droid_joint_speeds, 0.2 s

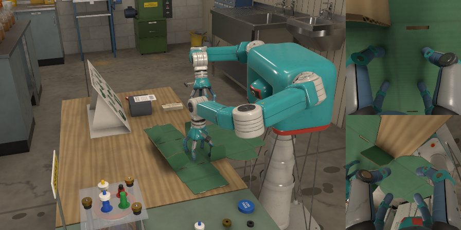R joints 71 51 -55 123 -90 79 82, 365 -85 122, -1 39 -92, -100 -5 -1, 62, tips 0 -38 123, 38 0 123, 0 38 123, -38 0 123. L joints 78 47 -78 105 -97 80 132, 441 154 14, 1 -1 -100, 51 86 -1, 85, tips 0 49 123, 50 0 122, 0 -49 123, -49 0 123. Torso joints 373. Base. Camera 684 1379 777, -10 -90 -43, -99 13 -3

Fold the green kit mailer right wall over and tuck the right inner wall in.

[0.03, -0.03, -0.01, -0.03, 0.03, 0.04, -0.02, 0.50, 0.000, 0.000, 0.000, 0.000, 0.000, 0.000, 0.000, 0.000, 0.000, 0.000, 0.000, 0.000, 0.00, 0.02, 0.00, 0.03, 0.00, 0.00, 0.01, 0.34, 0.000, 0.000, 0.000, 0.000, 0.000, 0.000, 0.000, 0.000, 0.000, 0.000, 0.000, 0.000, 0.000, -0.002, 0.000, 0.00]
